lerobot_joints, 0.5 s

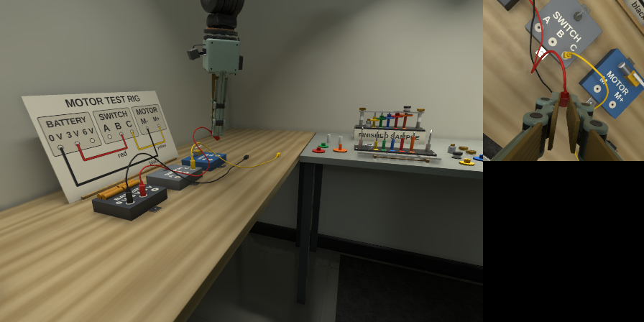R joints 30 56 77 -1 38 -66, 887 -507 161, 14 -10 -99, 58 -80 16, 12. Torso joints 222. Camera 534 167 283, 36 -89 -29, -93 -37 -2
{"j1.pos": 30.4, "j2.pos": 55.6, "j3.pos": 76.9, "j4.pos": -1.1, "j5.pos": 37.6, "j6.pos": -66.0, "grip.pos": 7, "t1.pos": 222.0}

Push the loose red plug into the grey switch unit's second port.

{"j1.pos": 32.7, "j2.pos": 55.7, "j3.pos": 83.3, "j4.pos": 38.4, "j5.pos": 28.5, "j6.pos": -92.3, "grip.pos": 0, "t1.pos": 222.0}
